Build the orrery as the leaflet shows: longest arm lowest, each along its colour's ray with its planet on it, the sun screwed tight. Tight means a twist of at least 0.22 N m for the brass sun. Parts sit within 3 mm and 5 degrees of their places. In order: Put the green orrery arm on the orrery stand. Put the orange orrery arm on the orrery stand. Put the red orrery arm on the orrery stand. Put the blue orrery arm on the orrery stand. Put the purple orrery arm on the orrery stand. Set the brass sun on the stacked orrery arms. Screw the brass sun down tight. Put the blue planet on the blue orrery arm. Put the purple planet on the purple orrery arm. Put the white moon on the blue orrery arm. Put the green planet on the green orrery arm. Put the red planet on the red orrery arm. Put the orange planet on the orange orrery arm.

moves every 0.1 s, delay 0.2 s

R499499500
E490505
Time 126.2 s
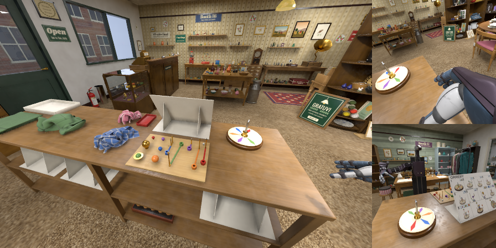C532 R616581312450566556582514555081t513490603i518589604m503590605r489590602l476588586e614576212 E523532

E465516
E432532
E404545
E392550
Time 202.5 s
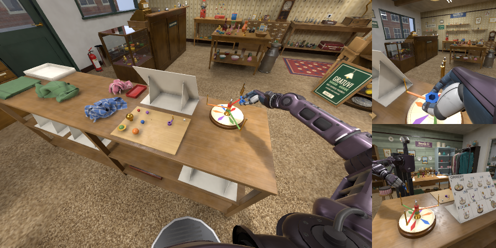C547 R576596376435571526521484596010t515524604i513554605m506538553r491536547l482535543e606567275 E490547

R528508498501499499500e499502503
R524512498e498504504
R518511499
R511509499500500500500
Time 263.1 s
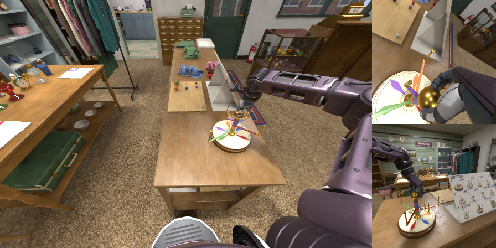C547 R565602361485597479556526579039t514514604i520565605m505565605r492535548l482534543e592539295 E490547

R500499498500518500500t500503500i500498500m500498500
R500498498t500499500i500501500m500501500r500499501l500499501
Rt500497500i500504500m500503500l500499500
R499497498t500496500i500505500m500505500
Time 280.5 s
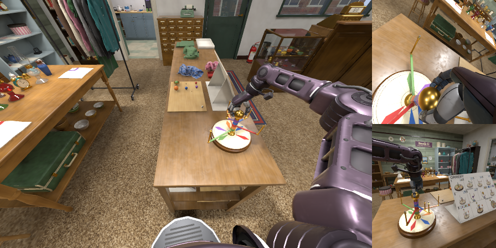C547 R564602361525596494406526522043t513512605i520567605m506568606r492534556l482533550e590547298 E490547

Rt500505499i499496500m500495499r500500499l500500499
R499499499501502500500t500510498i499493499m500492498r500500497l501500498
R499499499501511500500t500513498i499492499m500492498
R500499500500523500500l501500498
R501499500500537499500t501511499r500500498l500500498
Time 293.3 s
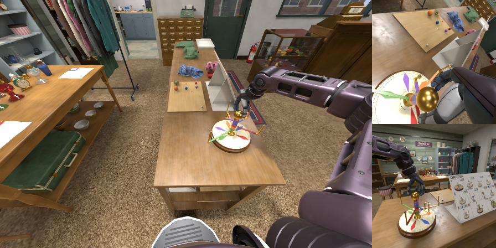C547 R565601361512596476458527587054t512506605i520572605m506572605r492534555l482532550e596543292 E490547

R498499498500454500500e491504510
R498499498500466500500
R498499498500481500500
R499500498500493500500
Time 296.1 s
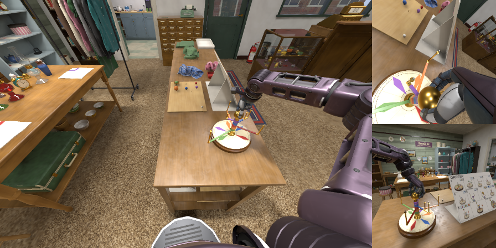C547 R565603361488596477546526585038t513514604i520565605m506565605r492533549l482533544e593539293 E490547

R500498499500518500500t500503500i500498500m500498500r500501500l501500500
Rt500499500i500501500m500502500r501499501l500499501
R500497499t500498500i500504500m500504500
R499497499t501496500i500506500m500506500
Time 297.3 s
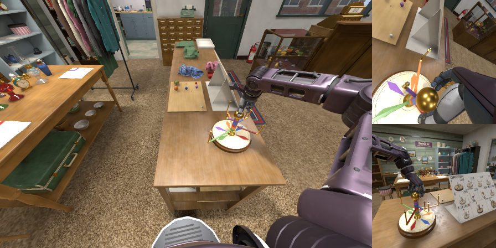C547 R565600362493597475529526592054t513506605i520572606m506572605r492533553l482532548e594539292 E490547

R497499499500443500500r500500501l500500501e503507498
R497500498500443500500
R497500498500443500500r500501501l500501501
R498499498500445500500
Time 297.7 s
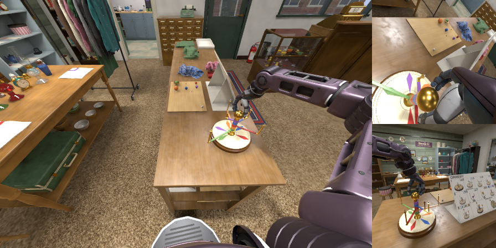C547 R564600361513596477453527584054t513506605i520572606m506572605r492533555l482532549e596543292 E490547

R498499498500454500500
R498499498500466500500e491502509
R499500498500481500500
hold
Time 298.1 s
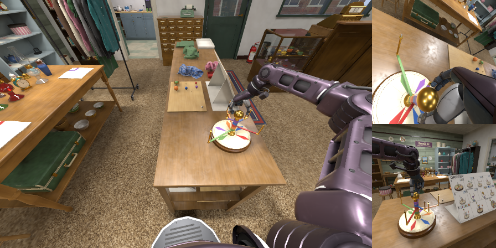C547 R564600361524596489412526539054t513506605i520572606m506572605r492534555l482533550e592546296 E490547

R499499499500499500500
R499499499
hold
R499502499
R499505499t500504500i500496500m500495500
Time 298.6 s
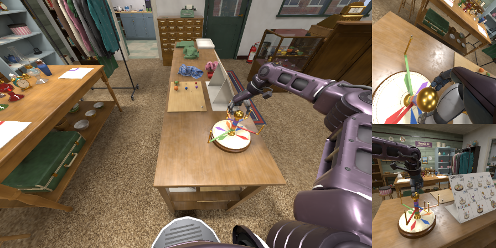C547 R564600361524597491409526533054t513506605i520572606m506572605r492534555l482533550e591546296 E490547

R499505499
R500504499t500504500i500496500m500495500
Rt500504500i500495500m500495500
Rt500504500i500495500m500498500
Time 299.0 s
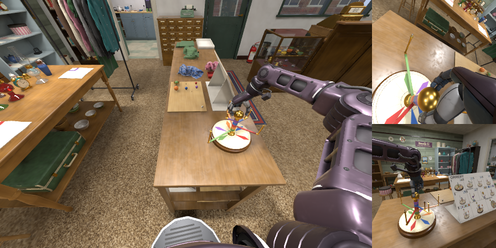C547 R564603361525597491409526533046t513509605i520568606m506568605r492534555l482533550e591546297 E490547

Rt500504500i500495500m499500500
Rt500504500i500501500m500501500
Rt500503499i500498499m500497499
R499499499500502500500t500507499i500495499m500494499r500500498l501500498
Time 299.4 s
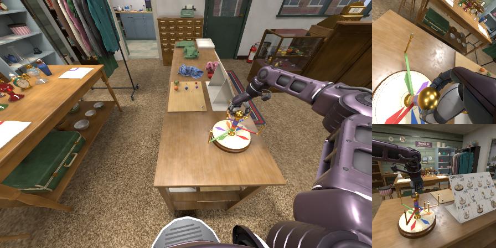C547 R564603361524597491409526533042t513512605i520566606m505568605r492534555l482533550e592547297 E490547

R499499499500511500500t500512498i499491499m500491498
R500499499500524499500r500500497
R501499500501539499500t501513498i499492499l500500498
R501499500501550500500t502513498m500492499r500500498e510490488
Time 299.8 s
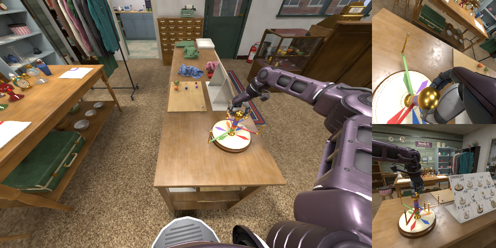C547 R564603361522596485419527553039t512514604i520565605m505566605r492534553l483533548e593546295 E490547

R502499500501557500500r500500498l500500498
R502499500500558500500r500500498l501500498
R502499499500558500500
R501499499501558500500r500500498l500500498
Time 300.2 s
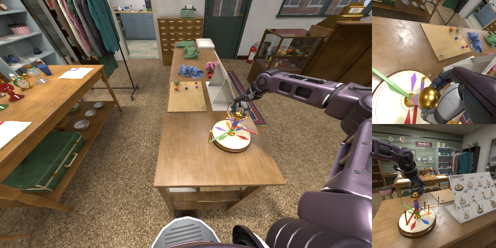C547 R565603362508596475472527592039t513514604i520565605m506566605r492534551l482533546e596543291 E490547

R501499498501559499500
R501499498500556500500
R501499498500546500500t502513498r500501498l500501499
R501499498501534500500t501510499i499494500m500494499r500501499e490495509
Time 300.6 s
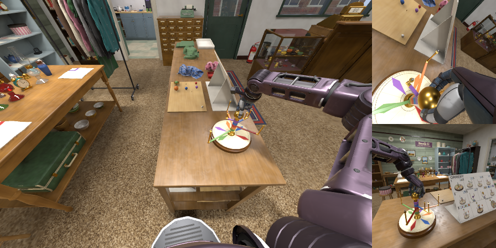C547 R565603361487597477549526583039t513514604i520565605m506566606r492534549l482533544e593540294 E490547

R500499498500518500500t500504500i500498500m500498500r499500500l501500500
R499498499500507500500t500499500i500502500m500502500r500499501l500499501
R499498499t500497500i500504500m500504500
R499497499t500496500i500506500m500505500
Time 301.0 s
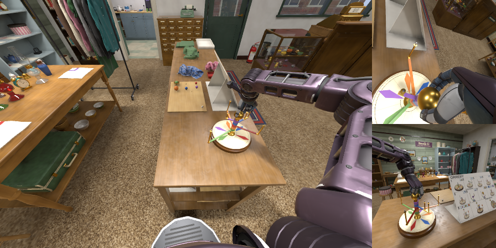C547 R565603361481597483573526564041t512512605i521565606m506566606r492534549l482533544e591539296 E490547

R499496499t500494500i500506500m500505500r500500503l500500502
R499495499500498500500t500496500l500500503
R499495499500488500500r500499503
R498496500500476500500r500500502
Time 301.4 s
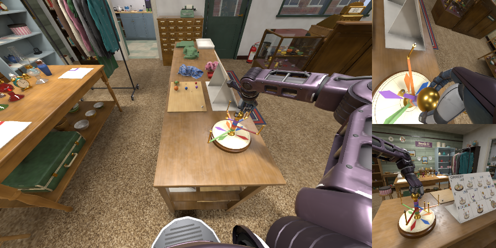C547 R565602361481597483572526564052t512507605i521572606m506572606r492534551l482533546e591538296 E490547

R498497500500461500500r500500502l500500501
R497498500500450500500l501500501e511505490
R497499499500444500500r500500502l501500501
R497499499500443500500l500500501
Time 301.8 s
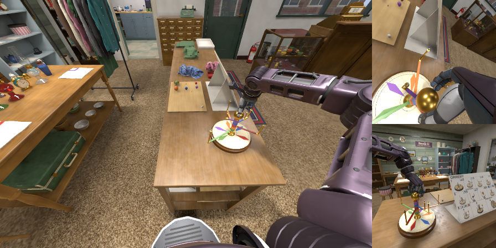C547 R565601362492597475532526591053t513506605i520572606m506572606r492533553l482533548e594540293 E490547

R497500499500443500500l500500502
R497500499500442500500r500501501
R497499498500442500500e495505506
R498499497500444500500
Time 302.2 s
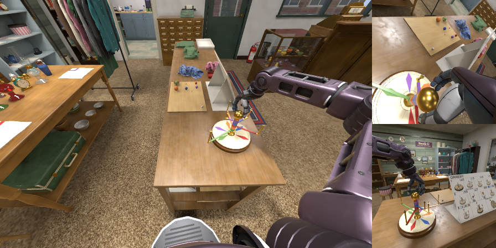C547 R564601362512596476456527586053t513506605i520572606m506572606r492533555l482533550e596544292 E490547

R498499498501454500500
R498500498500466500500
R499500498500481500500
hold
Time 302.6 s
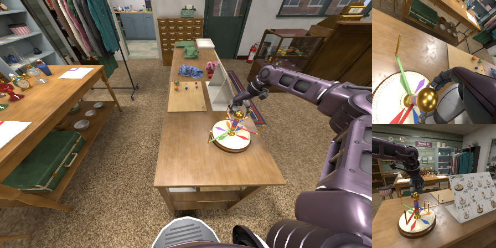C547 R564601361524597489412526541053t513506605i520572606m506572606r492534555l482533550e592546296 E490547

hold
hold
R499502499
R499504499t500505500i499496500m500495500
R499505499
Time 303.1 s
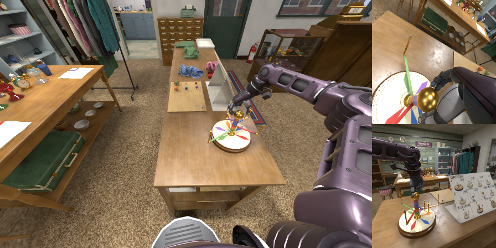C547 R564601361524597491410526535053t513506605i520572606m506572606r492534555l482533550e592546296 E490547

R499503499i500496500m500495500
R499502499t500504500i500496500m500494500
Rt500504500i500495500m500494500
Rt500504500i500495500m500499500
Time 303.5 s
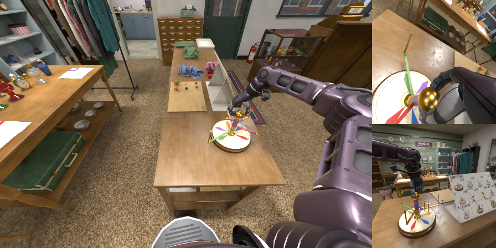C547 R564603361524597491410526535043t513511605i520568606m506567606r492534555l482533550e592547296 E490547

Rt500499500i500499500m500498499
Rt500505499i500498499m499496498
R500499499500502499500t501511498i499495499m499493498r500500497l500500498
R500499499500511499500t501514498i499493499m500492498l501500498
R500499500500523500500
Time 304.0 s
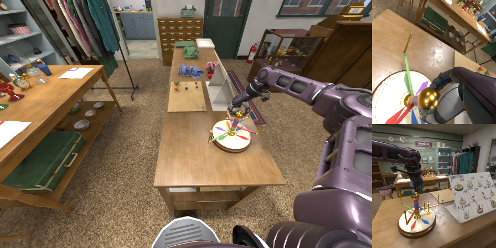C547 R564603361524597491410526535040t513513604i520566605m505565605r492534555l482533550e592547296 E490547

R501499500500538500500t501513498i499493499m500491498r500500498l501500498e509493489
R502499500501549500500r500500498
R502499500501553500500r500500498l500500498
R502499499501555500500r500500498l500500498
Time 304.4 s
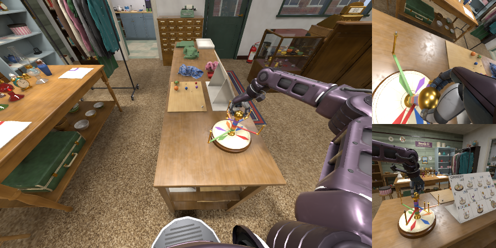C547 R564603361518596480438527573038t513514604i520565605m506565605r492534552l483533547e595545293 E490547

R502499499500555500500e499489499
R502499499500556500500r499500498l500500498
R502499498500556499500
R502499498501554499500
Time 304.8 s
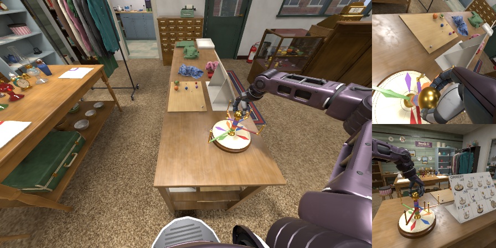C547 R565603361501596474498526596038t513514604i520565605m506565605r492534550l483533545e595541292 E490547

R501499498501545500500t499513498r500501499l500501499e489493510
R501499498501533500500t500510499i500495500m500494499
R500498498500518500500t500504500i500498500m500498500r500500499l501500500
Rt501499500i500502500m500501500r500499501l500499501
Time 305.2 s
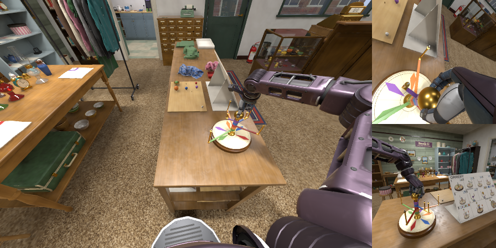C547 R565603361484597480561526575038t513514604i520565605m506564605r492534548l482534544e592539295 E490547

Rt501497500i499504500m500503500
R499497498t500496500i500505500m500505500
R499496499t500494500i500506500m500507500r500500502l500500502
R499495499500498500500t499496500i500503500m500505500l501500503
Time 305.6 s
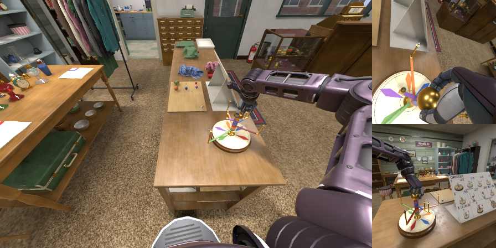C547 R565603361482597481568526569044t514511605i520568605m506566605r492533549l482533545e591538296 E490547

R498495500500489500500i500502500r500501504l501499503
R498495500500477500500r500500503
R498497500500461500500r500500503l500500501
R497498499500450500500l500500501e511506490
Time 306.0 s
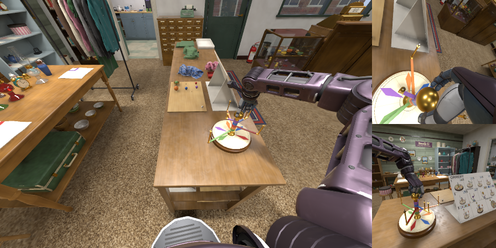C547 R565601361484597480561526575053t513507605i520572605m506572605r492534552l482532548e592539294 E490547

R497499499500445500500r500500502
R497499499500443500500l500500501
R497500499500443500500
R497500498500443500500e498506504
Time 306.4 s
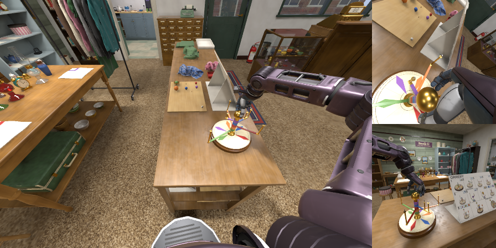C547 R564600361502596474497526596053t513506605i520572605m506572605r492533555l482532549e596541291 E490547

R498499498500443500500l500501501
R498499498500445500500
R498500498500454500500
R498500498500466500500
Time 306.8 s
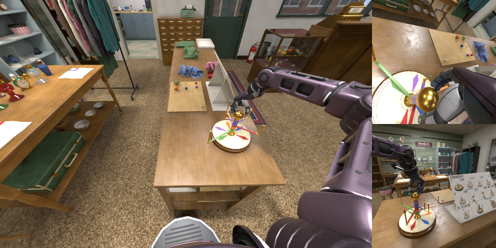C547 R564600361521596484423526557053t513506605i520572605m506572605r492534555l482533550e594545294 E490547

R499499498500482500500
R499499498500493500500
hold
hold
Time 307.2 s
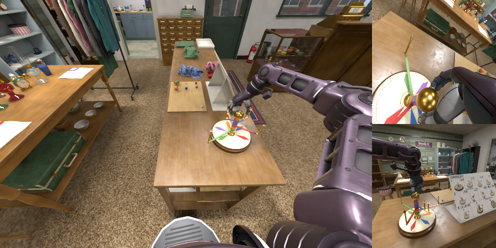C547 R564601361525597492408526530053t513506605i520572605m506572605r492534555l482533550e592546297 E490547

R499503499
R499506500500500499500t500505500i500495500m500495500
R499506499
R500504499m500495500
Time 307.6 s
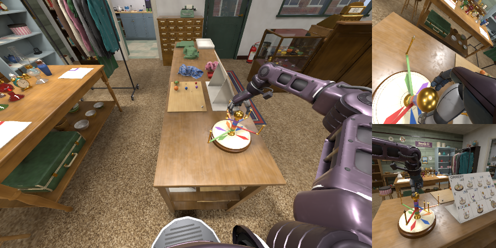C547 R564602361525597492408526530053t513506605i520572605m506572605r492534555l482533550e591547297 E490547

Rt500504500i500495500m500495500
Rt500504500i500495500m500497500
R499499499t500504500i500498500m499500500
Rt500501500m499498500
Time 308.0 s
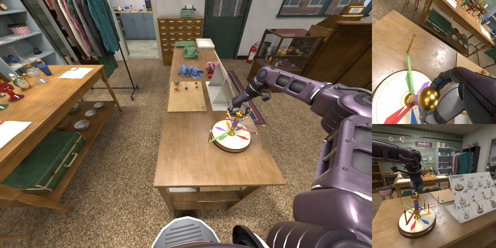C547 R564603361525596492408527530042t513512605i520566606m506567606r492534555l482533550e591547297 E490547

Rt500506499i499497499m500496499r500500499l500500499
R499499499500502500500t501511498i499494499m500493498r500500498l500500498
R500499499500511500500t501513498i499492499m500492498r500500497l501500498
R500499500500524500500l501500498e506493493
R500499500500539500500t501513498i499492499m500492498r500500498l501501498
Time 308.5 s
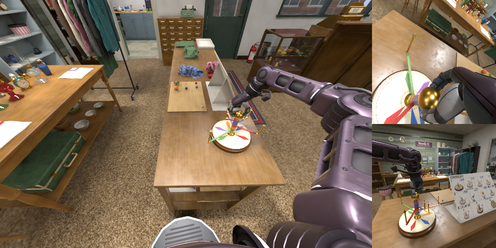C547 R564603361525596491409527532040t513514604i520565605m505566605r492534554l482533549e592547296 E490547

R501499500501552500500r500500498
R502499500501557500500r500500498l500500498
R502499500501558500500
R502499499501559500500r500500498l500500498
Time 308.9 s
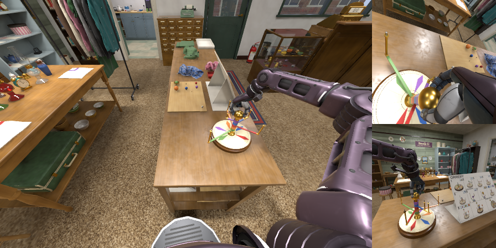C547 R564603361516596479443527578039t512514604i520565605m506566605r492534551l483534546e596544292 E490547

R502499499501559500500
R502499499500559500500
R501499498500557500500r500501498l500501498
R501499498501546499500e488493511
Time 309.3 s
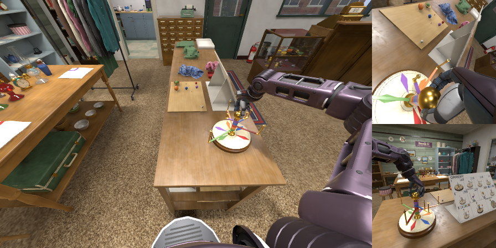C547 R565603361495597474519526595039t513514604i520565605m506566605r492533549l482534545e595541293 E490547

R501499498501534499500t501510498i499494499m500494499l500500499
R500498498500519500500t501504500i500498500m500498500r500500501l500499501
R500498499500508500500t501499500i500502500m500502500
Rt501497500i500504500m500504500
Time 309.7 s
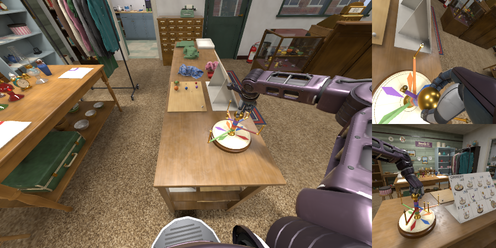C547 R565603361482597482570526566039t511513604i520565605m506565605r492534548l482534543e591539296 E490547

R499497499t501496500i500506500m500506500r500499501
R498496499t501494500i500506500r500500503l500500503
R498495499500498500500t501496500
R498495499500488500500m499501500r500499503
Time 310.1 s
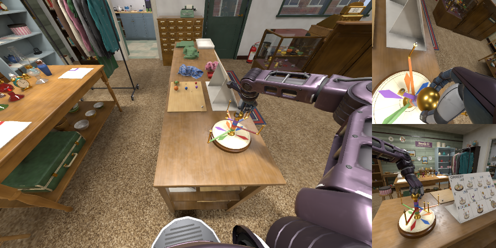C547 R565602362482597482571525565048t512510604i520570605m506570605r492534549l482534544e591539296 E490547

R499495500500476500500r500500502l500500501
R498497500499461500500r500500503l501499503e510502490
R497499499499449500500
R497499499500443500500l500500501
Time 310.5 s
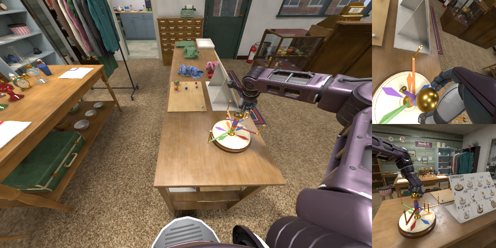C547 R565601362488597477547526584053t513507604i520572605m505572605r492533553l482533548e593539294 E490547

R497500499500442500500r499500501l500500501
R497500499500442500500e502505499
R497500498500442500500r500500501
R497498498500442501500
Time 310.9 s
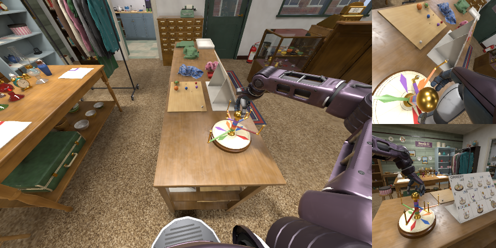C547 R564601361506596474480527594053t513506604i520572605m505572605r492534555l482533549e596542292 E490547

R498499498499444500500
R499500498500454500500
R498500498500465500500
R499499498500481500500
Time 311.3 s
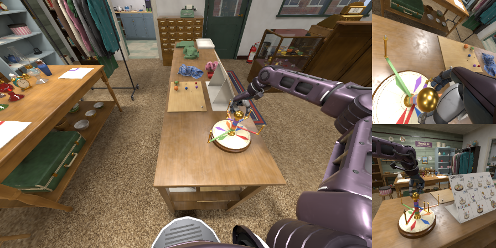C547 R564601361523596486419527552053t513506604i520572605m505572605r492534556l482533550e593546295 E490547

R499499499500493500500
hold
hold
R499503498
